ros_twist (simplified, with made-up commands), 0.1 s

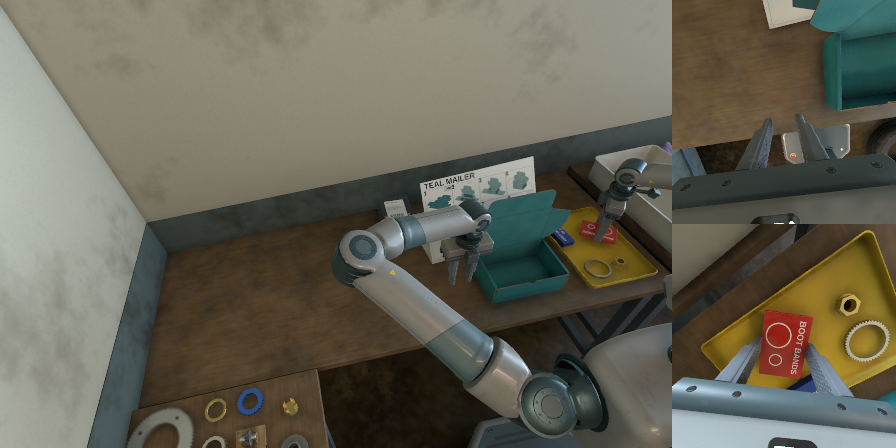R 639 -398 43, 0 0 -100, -76 65 0, 74. L 484 194 162, 0 0 -100, 0 -100 0, 39. Base. Camera -129 569 1101, 71 -4 -71, -17 -98 -11

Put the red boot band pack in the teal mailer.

right_twist: {linear: {x: -0.001, y: 0.001, z: 0.013}, angular: {x: 0.00, y: 0.00, z: 0.00}}
right_gripper: {position: 0.071}
left_twist: {linear: {x: 0.000, y: 0.000, z: 0.000}, angular: {x: 0.00, y: 0.00, z: 0.00}}
left_gripper: {position: 0.039}
cmd_vel: {linear: {x: 0.000, y: 0.000}, angular: {z: 0.00}}
